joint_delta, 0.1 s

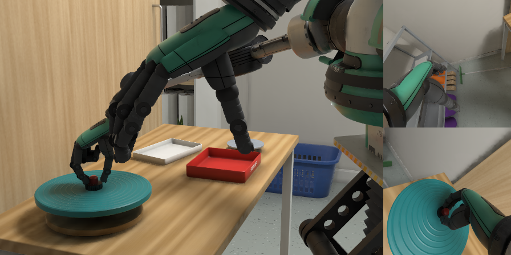R joints 68 47 -77 91 44 -58 51, 587 -195 895, -1 -1 -100, 100 3 -1, 23, tips 15 28 124, 24 66 125, 6 66 125, -10 40 67, -21 39 60. L joints 55 110 -38 117 98 -61 16, 405 437 1150, 0 0 -100, -100 0 0, 96, tips 15 12 123, 21 -106 124, 4 -106 125, -13 -107 122, -28 -104 102. Torso joints 306. Base. Camera 423 933 1292, -5 -97 -25, -100 5 -1

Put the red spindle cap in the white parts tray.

R502500501499504498497492t500505500i500496500m500495500r500500500l500500500 B500500500
